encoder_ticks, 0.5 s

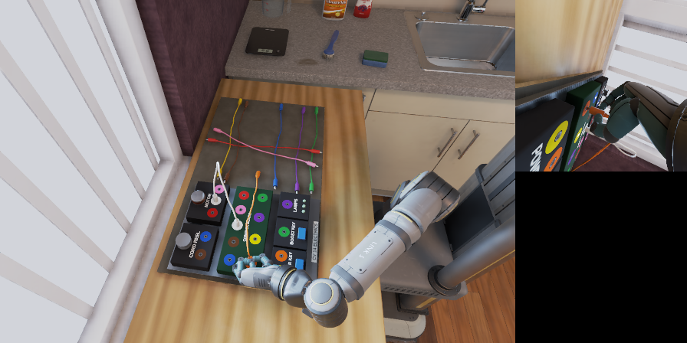R joints -64 28 -17 72 -59 73 25, 495 262 966, 30 -79 -54, 94 34 2, 2, tips 14 28 90, 15 47 91, 5 38 53. Torso joints 357. Base. Camera 436 521 1623, 9 -61 -79, -99 -14 -1
1317,2369,1850,2870,1382,2877,2327,2,14,28,90,15,47,91,5,38,53,357,0,0,2048

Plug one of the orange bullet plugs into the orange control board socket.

1315,2365,1850,2882,1380,2875,2332,0,18,49,77,20,27,77,5,38,53,357,0,0,2048
